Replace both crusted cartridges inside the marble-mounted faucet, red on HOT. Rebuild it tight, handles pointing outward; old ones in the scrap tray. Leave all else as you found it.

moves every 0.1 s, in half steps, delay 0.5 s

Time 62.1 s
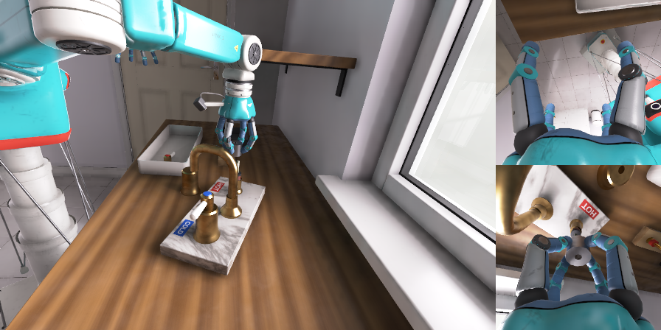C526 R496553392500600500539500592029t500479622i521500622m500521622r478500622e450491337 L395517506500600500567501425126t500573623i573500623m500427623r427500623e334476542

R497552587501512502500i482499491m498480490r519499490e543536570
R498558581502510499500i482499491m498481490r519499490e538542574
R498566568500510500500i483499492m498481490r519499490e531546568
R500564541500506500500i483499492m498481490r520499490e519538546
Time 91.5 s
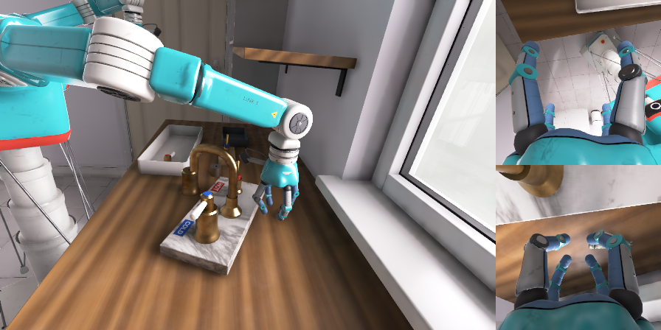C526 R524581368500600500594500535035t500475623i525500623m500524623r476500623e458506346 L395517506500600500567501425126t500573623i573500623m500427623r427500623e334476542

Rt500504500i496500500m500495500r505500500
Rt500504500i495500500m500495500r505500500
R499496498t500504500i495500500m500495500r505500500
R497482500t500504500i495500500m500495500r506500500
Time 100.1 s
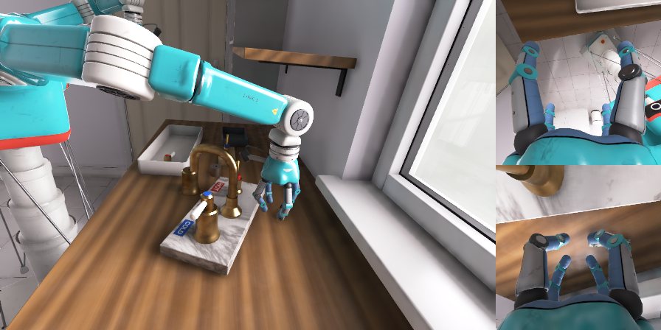C526 R525578368500600500594500535039t500474623i527500623m500526623r473500623e458505345 L395517506500600500567501425126t500573623i573500623m500427623r427500623e334476542

Rt500497501i503500501m500503501r496500501
Rt500486504i521500503m500513504r483500504
Rt500472504i545500499m500530504r455500499
Rt500461500i554500491m500539500r446500491
Rt500470497i545500486m500534496r454500486
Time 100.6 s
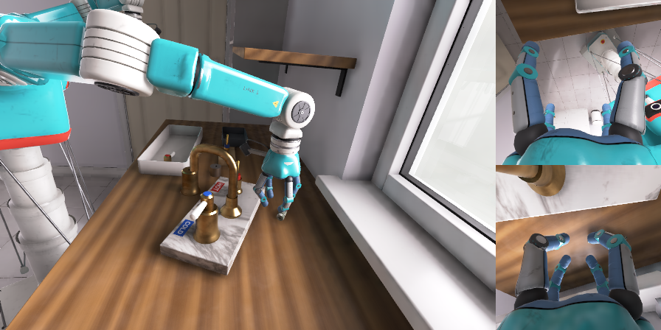C526 R524575368500600500594500535039t500474623i527500623m500526623r473500623e457504345 L394517506500600500567501425126t500573623i573500623m500427623r427500623e334476542

Rt500480496r472500488
Rt500491497i514500491m500510497r486500492
Ri508500494r491500494
Ri506500495r493500494
R501496502500502500500t500509500i505500496m500491500r495500496
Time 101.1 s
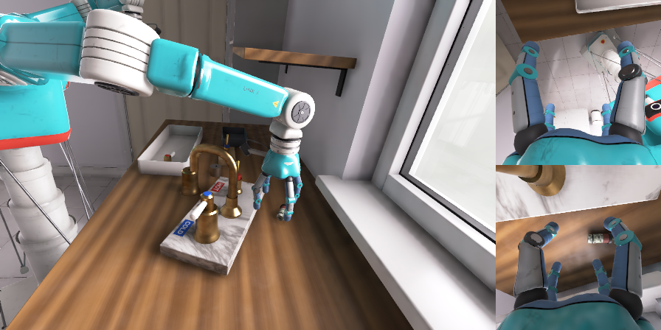C526 R524575368500600500594500535091t500447628i564500625m500552628r437500626e457504345 L394517506500600500567501425126t500573623i573500623m500427623r427500623e334476542

R503496508500508497500t500513500m500488500
R507498515500518497500t500512500m500488500e504498512
R512496521502526496500t500508499m500489499e508500517
R514496527503530495500t500506500m500489500e509502518
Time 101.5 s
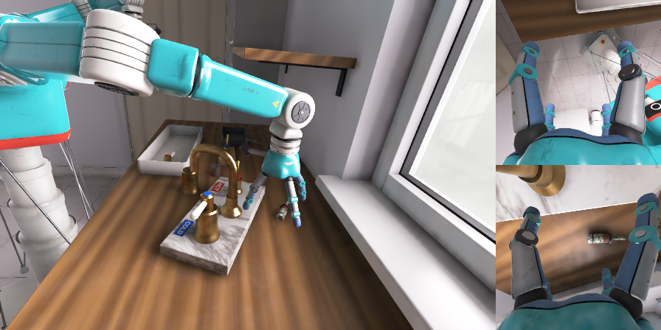C526 R524575368500600500594500535126t500427623i591500612m500572623r409500613e457504345 L394517506500600500567501425126t500573623i573500623m500427623r427500623e334476542

R514498527503532495500t500505500m500488500
R514496527503534495500t500506500m500488500
R515496529503534495500t500507500m500488500
R516496530503534495500t500507500m500488500
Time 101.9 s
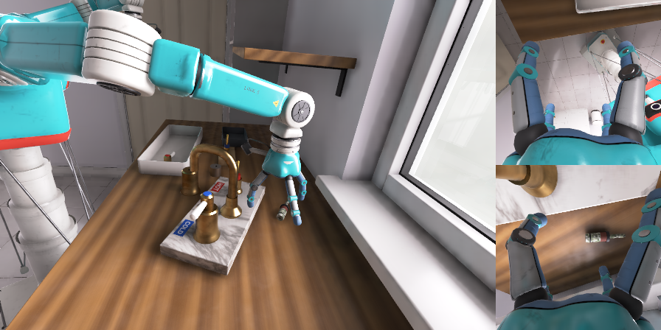C526 R526575370501600500597499526107t500440623i596500608m500560623r404500609e458504347 L394517506500600500567501425126t500573623i573500623m500427623r427500623e334476542

R515498529503534495500t500508500m500488500
R514498527503532495500t500508500m500488500
R513500526505530496500t500508500m500488500
R512506521505526496500t500511500m500488500
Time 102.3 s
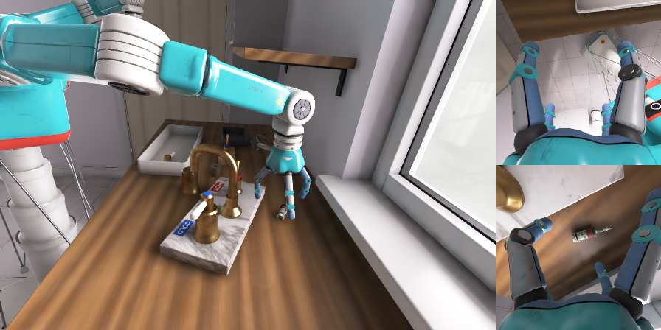C526 R529575376505600502600495504089t500446623i596500608m500548623r404500609e460505350 L394517506500600500567501425126t500573623i573500623m500427623r427500623e334476542

R508514514503518498500t500512500m500488500
R503512508502510499500t500512500m500492500
R500504503t500513500m500494500
Rt500513500m500496500
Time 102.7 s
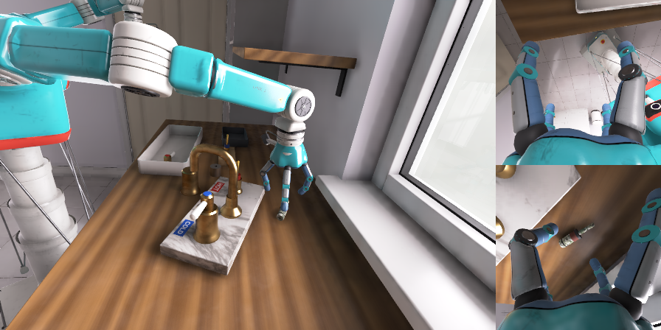C526 R533575383509600502597492479066t500455623i596500608m500535623r404500609e461506355 L395517506500600500567501425126t500573623i573500623m500427623r427500623e334476542

Rt500502499m500495498
Rt500504498i498500502m500490496r501500501
R502506499t500502499i500500501m500498499r500500499
R503522500500502500500t500507498i498500502m500495498r501500501
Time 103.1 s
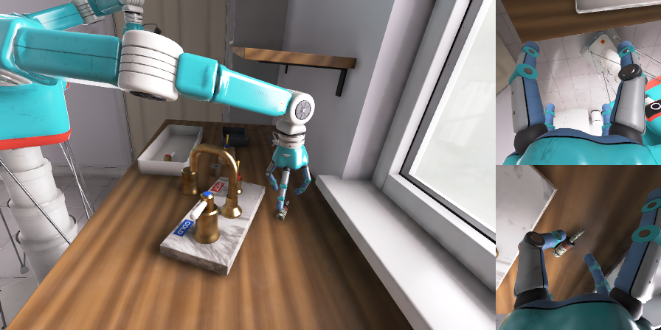C526 R535578386511599503593491464040t500469623i596500608m500522624r404500609e463509358 L395517506500600500567501425126t500573623i573500623m500427623r427500623e334476542

R503532500500504500500t500506498i495500504m500496498r504500503
R502532499t500504499i494500505m500496499r504500504
R500530497t500497502i503500497m500504502r497500498
R500528500t500499501i505500496m500501501r498500498
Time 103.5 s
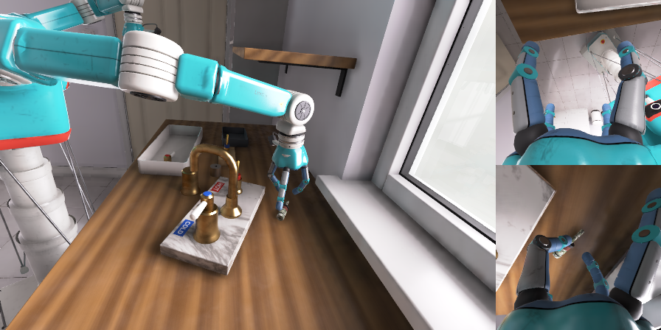C526 R535578387511599503593491464025t500477623i596500608m500516622r404500609e463509358 L395517506500600500567501425126t500573623i573500623m500427623r427500623e334476542

R500520500t500499502i507500494m500502503r496500496
Rt500503501m500499502
R499500498t500503501m500498501
Rt500505500m500495500
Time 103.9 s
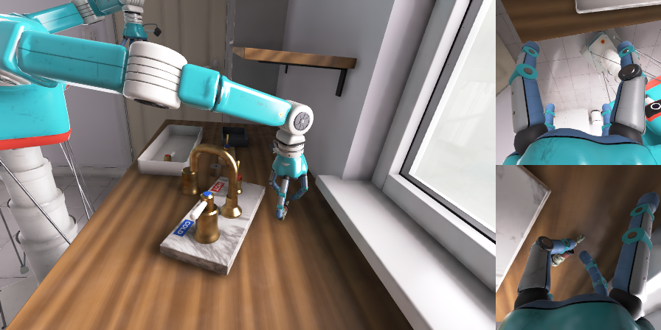C526 R536585387511599503592491463013t500484621i589500614m500511620r408500613e463514362 L395517506500600500567501425126t500573623i573500623m500427623r427500623e334476542

Rt500505500m500495500
Rt500505500m500495500
Rt500505500m500495500
Rt500503500
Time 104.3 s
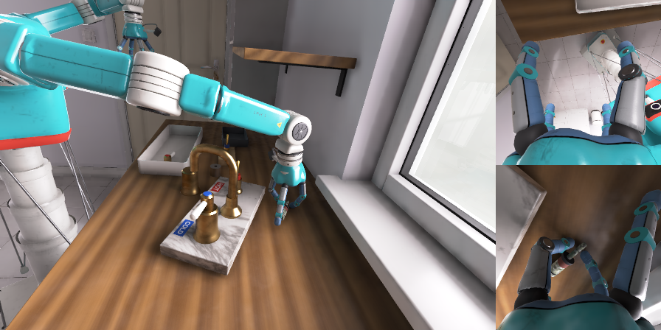C526 R536589387511599503592491463017t500483623i594500611m500513623r405500609e463516363 L395517506500600500567501425126t500573623i573500623m500427623r427500623e334476542

Rt500503498i501500499m500494496r500500501
R499498498i499500501r502500502
Rt500505498i498500502m500492496r503500503
Ri498500502r505500504
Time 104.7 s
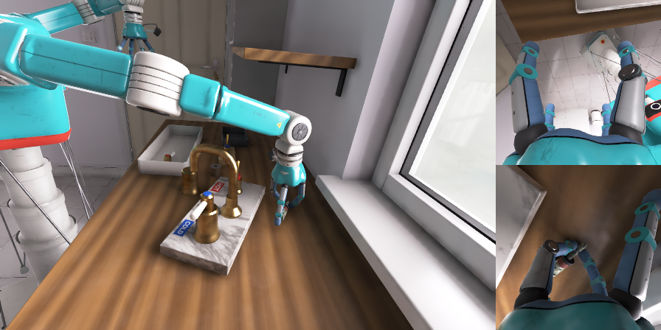C526 R536589387511599503592491463007t500489623i594500610m500509623r404500608e463516363 L394517506500600500567501425126t500573623i573500623m500427623r427500623e334476542

Ri498500502m500493498r505500504
Rm500493497r505500504
Rr505500504
hold
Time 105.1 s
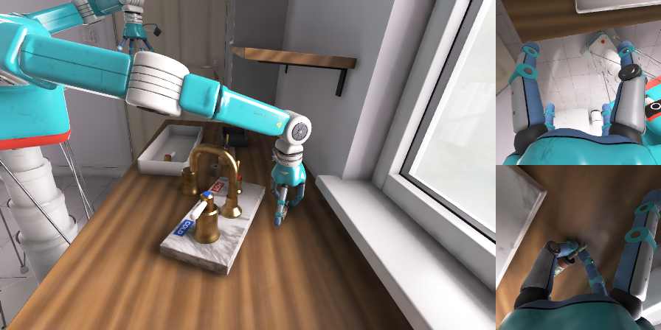C526 R536589387511599503592491463004t500490623i594500611m500507623r404500609e463516363 L395517506500600500567501425126t500573623i573500623m500427623r427500623e334476542

hold
R498486497
R497472492502500503500
R496466488504500505500
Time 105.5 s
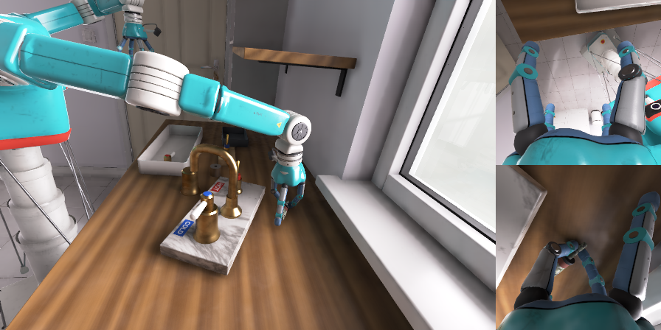C526 R536589387511599503592491463004t500490624i591500613m500507624r409500613e463516363 L394517506500600500567501425126t500573623i573500623m500427623r427500623e334476542

R494468487501500504500
R492470483501500504500
R491472482502500506500e496482488
R490474477e498480484
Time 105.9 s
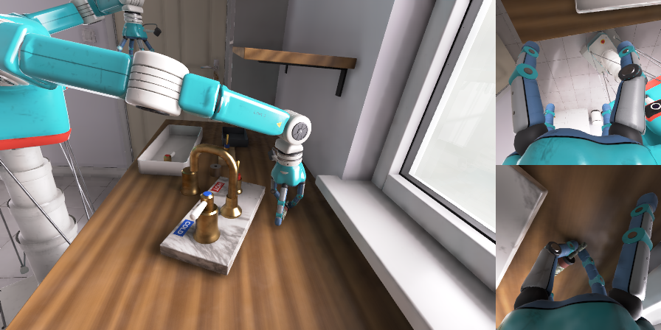C526 R536588386511599503592491463004t500490624i591500613m500507624r413500616e463515362 L395517506500600500567501425126t500573623i573500623m500427623r427500623e334476542

R491476476501500504500
R490478475502500506500
R489482473m500496498
R486486470501500502500
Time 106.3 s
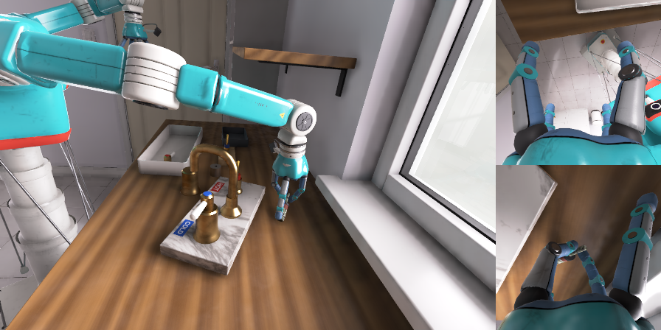C526 R534582384507600504593495463004t500490624i591500613m500507624r413500616e463512359 L395517506500600500567501425126t500573623i573500623m500427623r427500623e334476542

R488488472
R488492472
R487494474r500500499
R492496483
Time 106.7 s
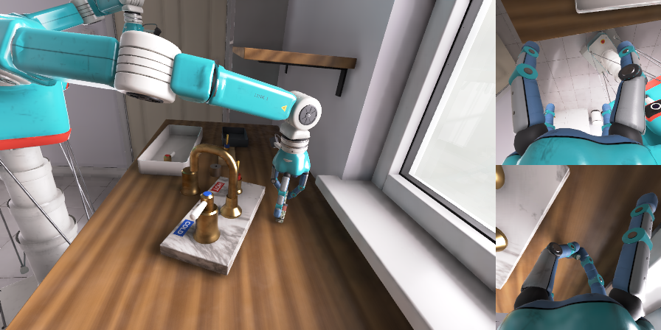C526 R533577379504600506593499462000t500493623i591500613m500504622r413500616e462509356 L394517506500600500567501425126t500573623i573500623m500427623r427500623e334476542

Rr501500500
hold
hold
hold
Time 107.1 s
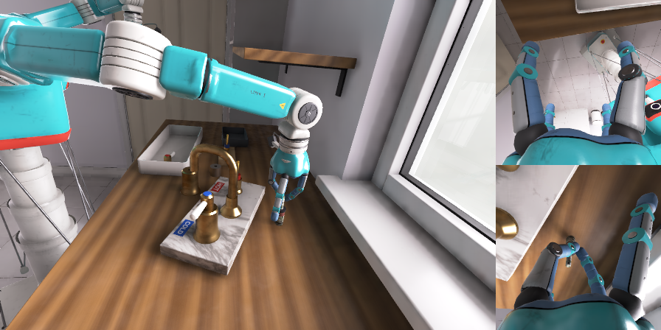C526 R530575372503600506593500462000t500493623i591500613m500504622r413500616e459506349 L395517506500600500567501425126t500573623i573500623m500427623r427500623e334476542

hold
hold
Rt500501499m500499499r498500499
R500496503t500495500i503500497m500506500r495500497
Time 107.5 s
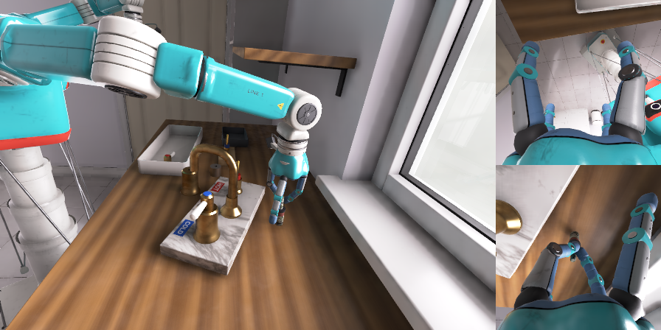C526 R529575370503600506593500462000t500493623i591500613m500504622r414500616e459506348 L395517506500600500567501425126t500573623i573500623m500427623r427500623e334476542

Rt500489501m500514501r491500494
R500494500t500488501i506500495m500515501
R499478498497500502500i507500494r494500495
R497460500492500503500
